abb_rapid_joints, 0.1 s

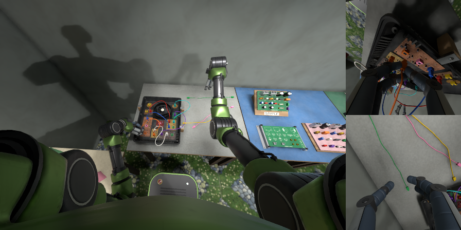R joints -2 40 73 -10 -76 -163, 750 -208 171, -1 3 -100, -97 26 2, 35, tips 0 -29 150, 12 16 147, -12 31 147. L joints 22 -17 128 22 -74 -153, 422 226 82, 18 -58 -79, 84 51 -18, 0, tips 0 9 147, 12 -11 143, -12 1 138. Torso joints 611. Base. Camera 102 5 802, 52 3 -85, 6 -100 0
T_ROB_R: MoveAbsJ [-2.2,40.5,73.4,-9.7,-75.7,-163.1], vmax, fine, tool0;
T_ROB_R: g_MoveTo 35.3;
T_ROB_R: Set_thumb [0.0,-28.9,149.9];
T_ROB_R: Set_index [11.5,16.0,146.6];
T_ROB_R: Set_middle [-11.5,31.0,146.7];
T_ROB_L: MoveAbsJ [22.3,-17.0,128.3,22.2,-73.7,-153.4], vmax, fine, tool0;
T_ROB_L: g_MoveTo 0.0;
T_ROB_L: Set_thumb [0.0,9.4,146.6];
T_ROB_L: Set_index [11.5,-11.0,143.4];
T_ROB_L: Set_middle [-11.5,1.4,138.3];
Set_torso [611.4];
Set_base [0.0,0.0,0.0];

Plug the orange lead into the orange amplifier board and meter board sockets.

T_ROB_R: MoveAbsJ [-0.3,46.5,59.1,-9.8,-66.4,-164.7], vmax, fine, tool0;
T_ROB_R: g_MoveTo 35.9;
T_ROB_R: Set_thumb [0.0,-29.2,150.5];
T_ROB_R: Set_index [11.5,16.7,145.7];
T_ROB_R: Set_middle [-11.5,31.3,146.7];
T_ROB_L: MoveAbsJ [21.7,-17.6,127.3,22.1,-71.9,-153.6], vmax, fine, tool0;
T_ROB_L: Set_thumb [0.0,-11.6,135.9];
T_ROB_L: Set_index [11.5,11.7,131.2];
T_ROB_L: Set_middle [-11.5,5.2,136.1];
Set_base [-0.1,0.0,0.0];
